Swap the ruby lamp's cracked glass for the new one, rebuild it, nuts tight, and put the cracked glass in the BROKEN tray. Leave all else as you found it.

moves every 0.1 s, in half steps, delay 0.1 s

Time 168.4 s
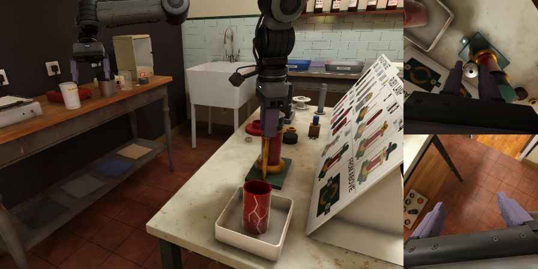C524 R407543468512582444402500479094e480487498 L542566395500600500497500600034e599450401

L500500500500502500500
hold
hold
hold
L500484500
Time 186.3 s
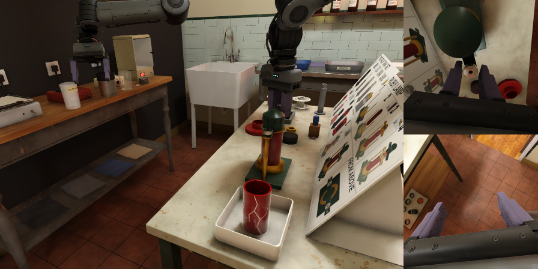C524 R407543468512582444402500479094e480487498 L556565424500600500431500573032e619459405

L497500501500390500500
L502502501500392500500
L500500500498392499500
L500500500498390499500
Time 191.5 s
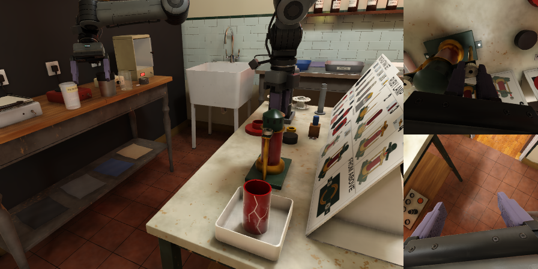C524 R407543468512582444402500479094e480487498 L557565424500600500583500555024e606446399

L500498500500502500500
hold
L500500500
L500502500500492500500
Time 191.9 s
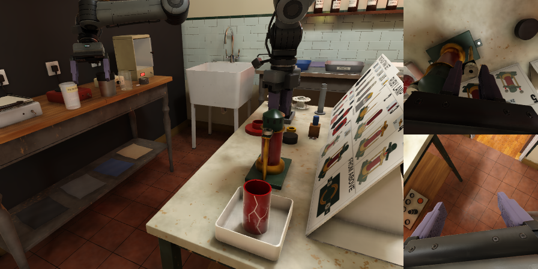C524 R407543468512582444402500479094e480487498 L557565424500600500588500548032e606445398

L499500502500454500500
L500500500500412500500
L500500500500394500500
L502500501500390500500
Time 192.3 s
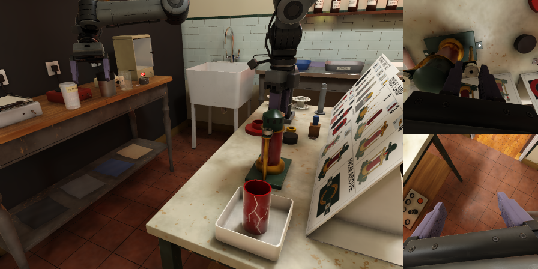C524 R407543468512582444402500479094e480487498 L556565424500600500566500575032e609448399

L500502500500390500500
L500502500500392500500
L500500500500392500500
L500500500498390499500e517524514
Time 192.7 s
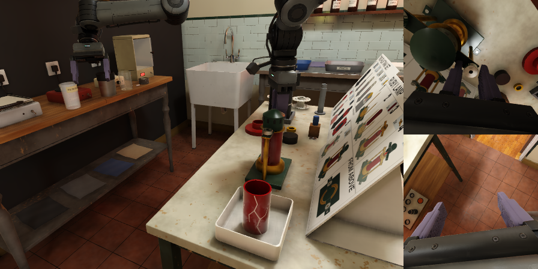C524 R407543468512582444402500479094e480487498 L556565424500600500488500599032e615455402

L500500500498390499500
L500500500500392500500
L500500500500392500500
L500500500500392500500
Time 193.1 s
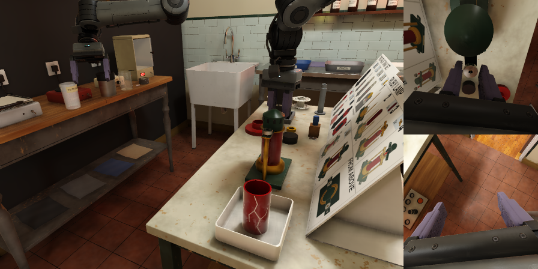C524 R407543468512582444402500479094e480487498 L557565424500600500418500557032e620460406

L499500502500392500500
L500502500500392500500
L498502499498390499500e511520516
L500500500498390499500
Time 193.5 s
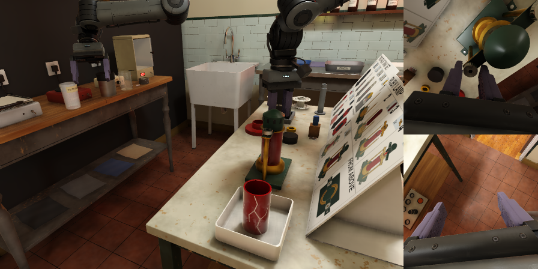C524 R407543468512582444402500479094e480487498 L556565424500600500403500477032e624466410

L498500499500392500500
L502500501500392500500
L500500500500390500500
L500500500500390500500
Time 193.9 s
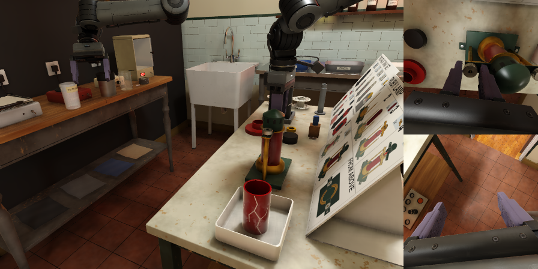C524 R407543468512582444402500479094e480487498 L557565424500600500463500407032e627473416

L500500500500392500500
L500500500500392500500e504518519
L500500500500392500500
L500500500500392500500
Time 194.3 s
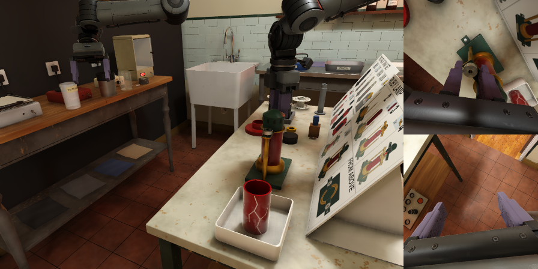C524 R407543468512582444402500479094e480487498 L557565424500600500544500410032e628477421

L499502502500390500500
L500502500500398500489
L500500500500438500500
L500498500498480499500
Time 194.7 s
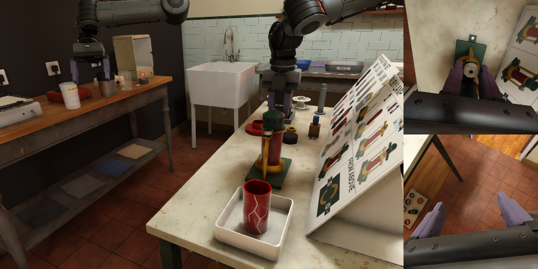C524 R407543468512582444402500479094e480487498 L556565424500600500592500462032e629481426

hold
hold
hold
L500500500500500500494
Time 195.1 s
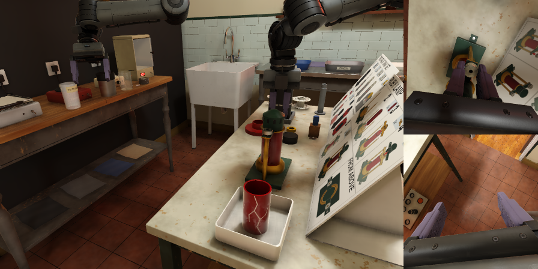C524 R407543468512582444402500479094e480487498 L557565424500600500595500470024e629482427

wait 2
L500500500500548500500
L500500500500594500500
L500500500500608500500e496476469
L500500500500608500500
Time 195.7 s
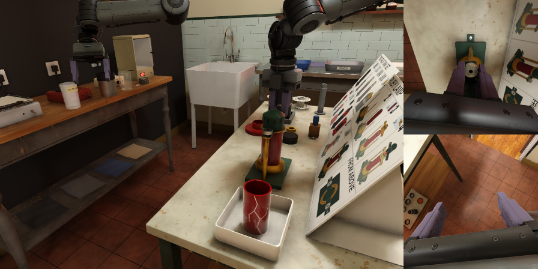C524 R407543468512582444402500479094e480487498 L556565424500600500564500423024e629478422

L500500500501608498500
L500500500501610498500
L500500500500610500500
L500500500500608500500
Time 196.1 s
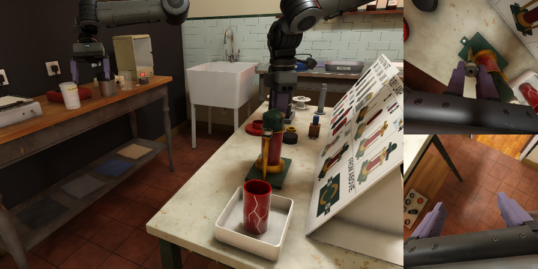C524 R407543468512582444402500480094e480488498 L556565424500600500486500401024e627474417

L500500500500608500500e488474474
L500500500500608500500
L500500500500608500500
L501500498500610500500
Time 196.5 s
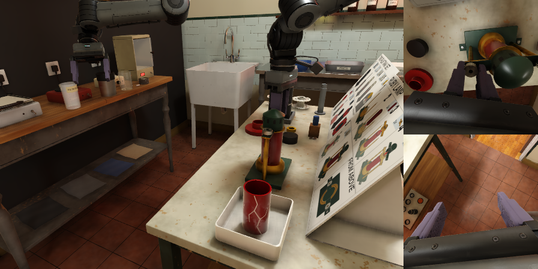C524 R407543468512582444402500479094e480488498 L556565424500600500417500445024e625468412

L501500498500610500500
L498500499500608500500
L498500499500608500500e480472480
L498500499500610500500
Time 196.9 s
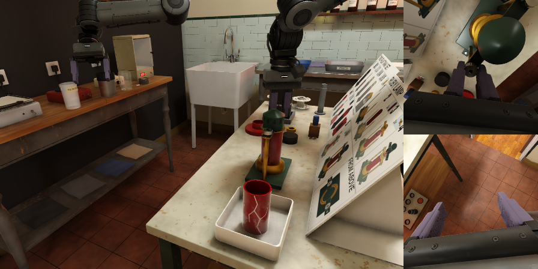C524 R407543468512582444402500480094e480487498 L557565424500600500403500525024e621463407

L498500499500610500500
L498500499500608500500
L498500499500608500500
L498500499499608502500
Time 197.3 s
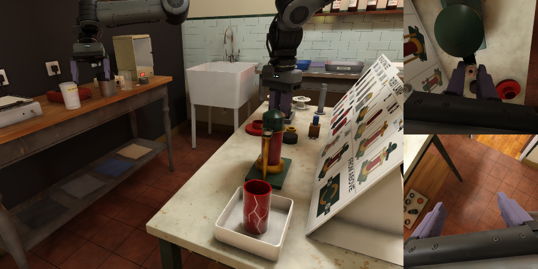C524 R407543468512582444402500479094e480487497 L557565424500600500455500589024e617457404

L498500499499610502500e473470483
L498500499500610500500
L498500499500608500500
L498500499500608500500
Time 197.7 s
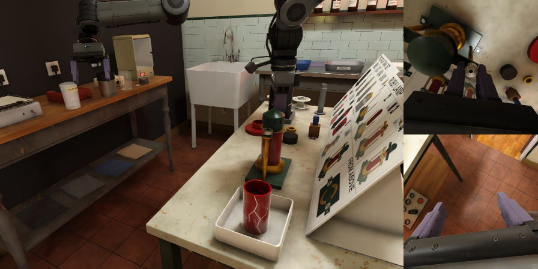C524 R407543468512582444402500480094e480488498 L557565424500600500536500593024e612451400

L498500499500608500500
L498500499500602500510
L498500499500564500508
hold
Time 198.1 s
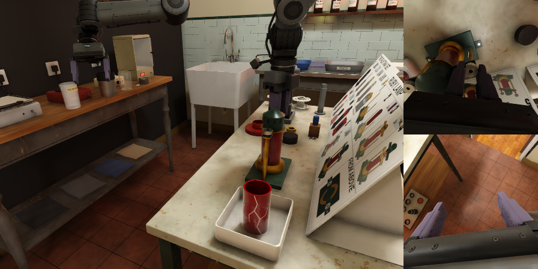C524 R407543468512582444402500480094e480488498 L557565424500600500586500551024e607446399

hold
L500500500500492500500
L501502503500452500500
L501502503500410500500
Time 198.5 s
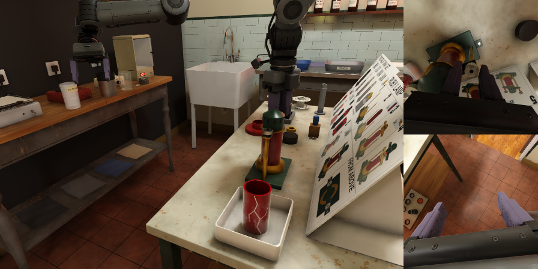C524 R407543468512582444402500480094e480488498 L556565423500600500584500554032e606445398

L502500501500392500500
L501500498500390500500
L500500500500390500500e523526512
L500500500500390500500
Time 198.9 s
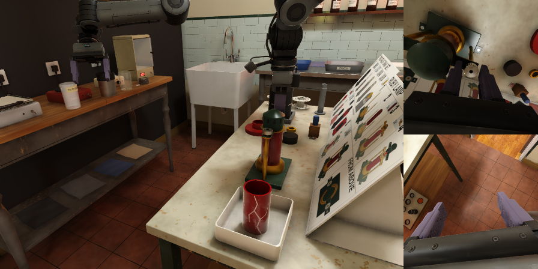C524 R407543468512582444402500480094e480488498 L557565424500600500507500600032e614453401

L498500499498390499500
L500502500498390499500
L499500502500390500500
L500500500500390500500
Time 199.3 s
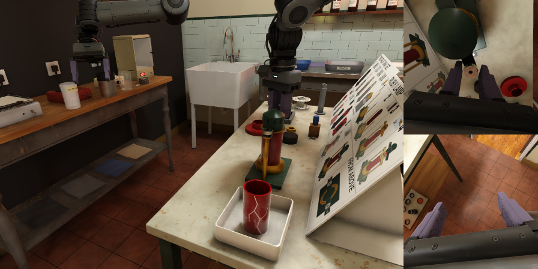C524 R407543468512582444402500479094e480487498 L556565424500600500438500578032e618458404

L500500500500390500500
L500500500500390500500
L500500500498390499500e514520516
L500502500498390499500
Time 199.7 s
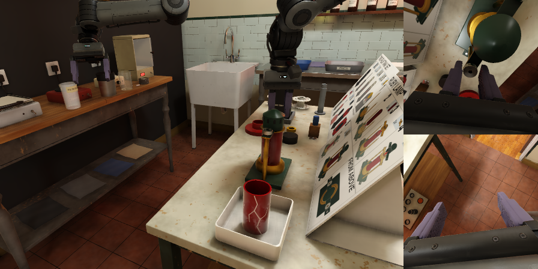C524 R407543468512582444402500479094e480487498 L557565424500600500400500505032e622464408

L500502500500390500500
L502500501500390500500
L500500500500390500500
L498500499500390500500
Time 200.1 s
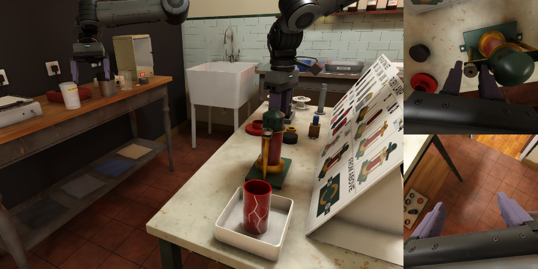C524 R407543468512582444402500479094e480487498 L557565424500600500431500428032e625469413

L500500500500390500500
L500500500498390499500e507520519
L500500500498390499500
L497500501500390500500
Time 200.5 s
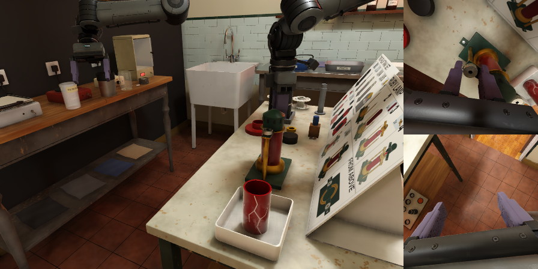C524 R407543468512582444402500479094e480487498 L557565424500600500509500400032e627474418

L499502502500390500500
L500500500500390500500
L502500501500390500500
L500500500500396500485
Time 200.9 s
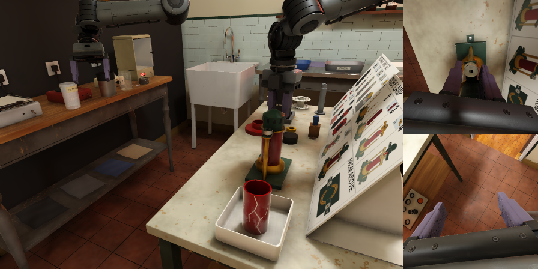C524 R407543468512582444402500480094e480488498 L556565424500600500581500441032e628480424

L500500500500436500500
hold
hold
hold
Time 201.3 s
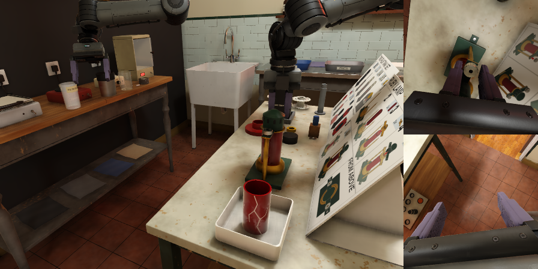C524 R407543468512582444402500479094e480488498 L557565424500600500597500477028e629483428

hold
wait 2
L500500500500548500490e499486483
L500500500500598500500
L500500500500614500500
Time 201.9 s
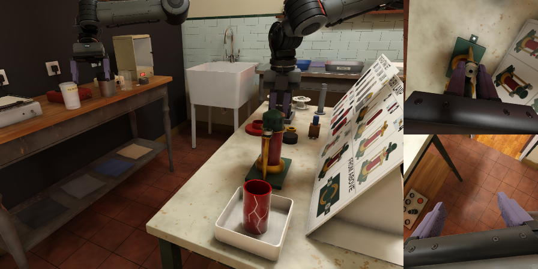C524 R407543468512582444402500480094e480487498 L556565424500600500592500462023e629481426

L500500500500614500500
L500500500500614500500
L500500500500614500500e493474470
L500500500500614500500
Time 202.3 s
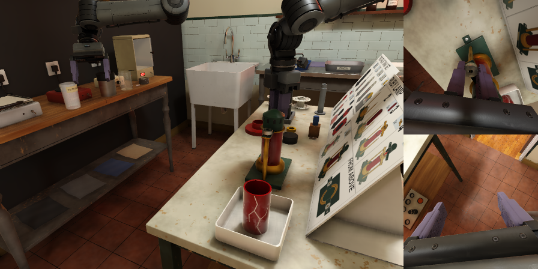C524 R407543468512582444402500479094e480487498 L556565424500600500529500404023e628476420

L500500500500616500500
L501500498500614500500
L501500498500614500500
L501500498500614500500
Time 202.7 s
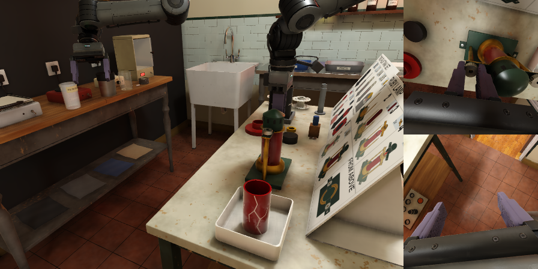C524 R407543468512582444402500479094e480488498 L556565424500600500436500423023e625470413

L501500498500614500500e485470476
L501500498500614500500
L499500497500614500500
L499500497500614500500
